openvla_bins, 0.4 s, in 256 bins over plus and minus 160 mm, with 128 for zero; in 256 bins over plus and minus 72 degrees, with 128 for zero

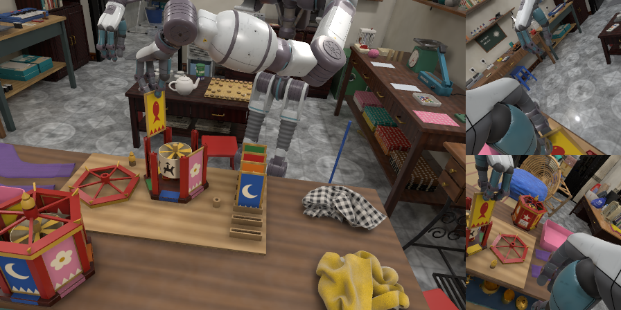R -422 -365 1139, -8 84 54, -27 50 -82, 26, tips 22 35 153, 30 82 155, 6 81 154. L -235 -194 949, -11 82 56, 83 39 -41, 0, tips 21 -47 153, 30 -67 155, 6 -68 154. Camera 694, 8 -84 -54

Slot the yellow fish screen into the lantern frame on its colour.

128 128 128 128 128 128 56 128 128 128 128 128 128 128 128 128 123 171 156 128 128 128 0 128 128 128 128 128 128 128 128 128
